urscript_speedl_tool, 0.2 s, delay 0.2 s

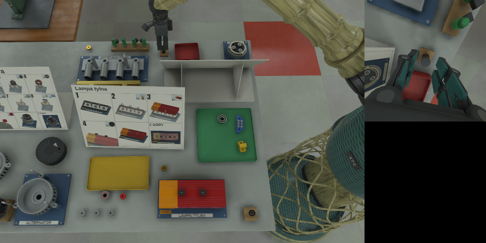R -98 1060 892, -1 100 0, -5 0 100, 40. Base. Camera 1146, 0 91 41, 100 0 0

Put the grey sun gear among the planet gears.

speedl(in_tool([0.044, -0.001, 0.074, 0.00, 0.00, 0.00]), a=5)
rq_move(163)
set_base([0.000, 0.000, 0.00])
